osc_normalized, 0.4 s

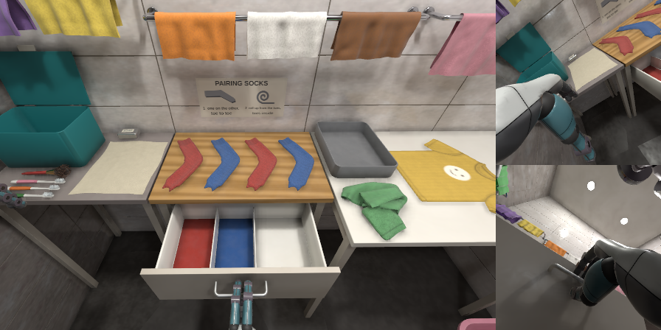R 434 16 758, 100 -1 -3, 3 0 100, 27, tips 21 33 153, 31 81 155, 6 81 154. L 495 583 974, 0 0 -100, -100 0 0, 119, tips 21 14 152, 30 -130 154, 6 -130 154. Base. Head 0 42. Camera 213 0 1417, 74 0 -67, 0 -100 0

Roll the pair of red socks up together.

[-0.187, 0.005, 0.113, 0.000, 0.143, 0.000, 0.55, 0.000, 0.000, 0.000, 0.000, 0.000, 0.000, 0.000, 0.000, 0.000, 0.078, -0.081, 0.004, -0.001, 0.001, -0.034, -0.61, 0.001, -0.081, 0.004, -0.001, 0.085, 0.004, 0.000, 0.090, 0.000, 0.000, 0.000, 0.000, 0.000, 0.000]
